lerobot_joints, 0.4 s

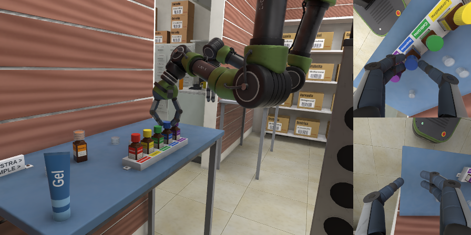R joints -13 3 113 -37 -104 -115, 477 -182 945, -3 6 -100, -42 90 7, 34, tips 0 -26 145, 12 25 147, -12 25 147. L joints -16 -7 115 -33 -92 -117, 431 172 888, -4 -6 -100, 61 79 -7, 26, tips 0 21 144, 12 -22 146, -12 -22 146. Torso joints 686. Base. Camera -155 765 1091, 66 -72 -22, -73 -68 4
{"right_j1.pos": -13.4, "right_j2.pos": 3.2, "right_j3.pos": 113.1, "right_j4.pos": -36.5, "right_j5.pos": -104.3, "right_j6.pos": -114.7, "right_grip.pos": 27, "right_thumb_x.pos": 0.0, "right_thumb_y.pos": -26.2, "right_thumb_z.pos": 145.2, "right_index_x.pos": 11.5, "right_index_y.pos": 24.9, "right_index_z.pos": 146.8, "right_middle_x.pos": -11.5, "right_middle_y.pos": 25.3, "right_middle_z.pos": 146.6, "left_j1.pos": -16.3, "left_j2.pos": -7.4, "left_j3.pos": 114.6, "left_j4.pos": -33.2, "left_j5.pos": -91.5, "left_j6.pos": -117.1, "left_grip.pos": 20, "left_thumb_x.pos": 0.0, "left_thumb_y.pos": 20.7, "left_thumb_z.pos": 144.2, "left_index_x.pos": 11.5, "left_index_y.pos": -22.1, "left_index_z.pos": 146.0, "left_middle_x.pos": -11.5, "left_middle_y.pos": -21.8, "left_middle_z.pos": 146.2, "t1.pos": 685.7, "forward.pos": 0.0, "left.pos": 0.0, "turn_left.pos": 0.0}

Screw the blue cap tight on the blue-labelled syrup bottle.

{"right_j1.pos": -13.4, "right_j2.pos": 3.1, "right_j3.pos": 113.2, "right_j4.pos": -36.6, "right_j5.pos": -104.4, "right_j6.pos": -114.7, "right_grip.pos": 27, "right_thumb_x.pos": 0.0, "right_thumb_y.pos": -25.8, "right_thumb_z.pos": 145.1, "right_index_x.pos": 11.5, "right_index_y.pos": 25.6, "right_index_z.pos": 146.3, "right_middle_x.pos": -11.5, "right_middle_y.pos": 25.1, "right_middle_z.pos": 146.7, "left_j1.pos": -17.0, "left_j2.pos": -2.9, "left_j3.pos": 110.1, "left_j4.pos": -38.4, "left_j5.pos": -108.9, "left_j6.pos": -93.6, "left_grip.pos": 16, "left_thumb_x.pos": 0.0, "left_thumb_y.pos": 19.3, "left_thumb_z.pos": 145.2, "left_index_x.pos": 11.5, "left_index_y.pos": -19.1, "left_index_z.pos": 146.0, "left_middle_x.pos": -11.5, "left_middle_y.pos": -18.3, "left_middle_z.pos": 146.2, "t1.pos": 685.7, "forward.pos": -0.1, "left.pos": 0.0, "turn_left.pos": 0.0}
